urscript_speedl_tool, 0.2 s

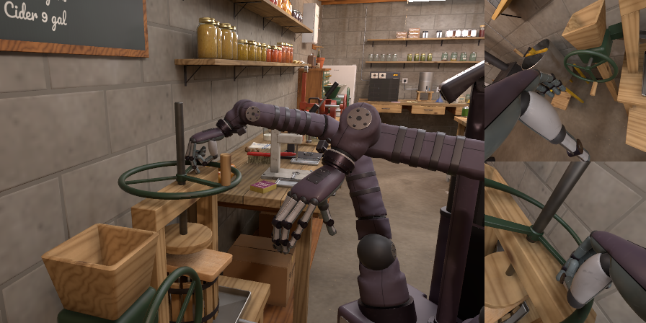R -146 322 1159, -27 96 -7, -93 -28 -23, 0, tips 22 46 89, 17 37 138, 7 35 80, -9 32 70, -22 31 63. L 132 334 700, 0 100 0, 89 0 46, 114, tips 15 24 137, 21 -109 141, 4 -109 141, -13 -110 136, -28 -111 118. Camera 776, 0 24 97, 100 0 0

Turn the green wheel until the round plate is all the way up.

speedl(in_tool([-0.002, 0.001, 0.002, 0.00, 0.00, 0.00]), a=5) # right
rq_move(255) # right
set_thumb([0.000, 0.000, 0.000]) # right
set_index([-0.005, 0.012, 0.005]) # right
set_middle([0.000, 0.000, 0.000]) # right
set_ring([0.000, 0.000, 0.000]) # right
set_little([0.000, 0.000, 0.000]) # right
speedl(in_tool([0.000, 0.003, -0.002, 0.00, 0.00, 0.00]), a=5) # left
rq_move(0) # left
set_thumb([0.000, 0.000, 0.000]) # left
set_index([0.000, 0.000, 0.000]) # left
set_middle([0.000, 0.000, 0.000]) # left
set_ring([0.000, 0.000, 0.000]) # left
set_little([0.000, 0.000, 0.000]) # left
